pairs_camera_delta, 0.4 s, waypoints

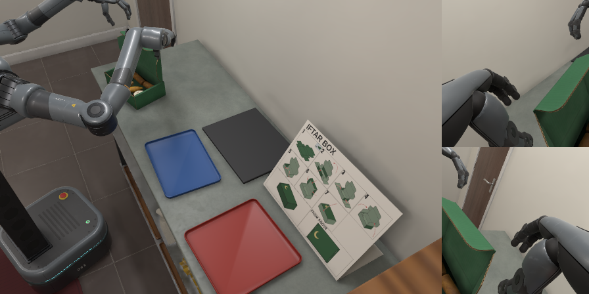R -240 -397 1539, -12 39 91, 29 -86 41, 60, tips 17 8 123, 27 85 125, 6 85 124, -16 85 121. L -452 -575 1709, 34 75 57, -93 37 6, 60, tips 17 -9 124, 27 -85 125, 6 -85 125, -16 -85 121. Base. Camera 1128, 0 -69 -73

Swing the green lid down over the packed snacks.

R: position x=-2 y=+9 z=+26 grip=+1 thumb thumb_x=+0 thumb_y=+0 thumb_z=+0 index index_x=+0 index_y=-1 index_z=+0 middle middle_x=+0 middle_y=+0 middle_z=+0 ring ring_x=+0 ring_y=-1 ring_z=+0 | L: position x=+0 y=+17 z=+19 grip=-1 thumb thumb_x=+0 thumb_y=+0 thumb_z=+0 index index_x=+0 index_y=+0 index_z=+0 middle middle_x=+0 middle_y=+0 middle_z=+0 ring ring_x=+0 ring_y=-1 ring_z=+0 | base forward=+0 left=+0 turn_left=+0.0
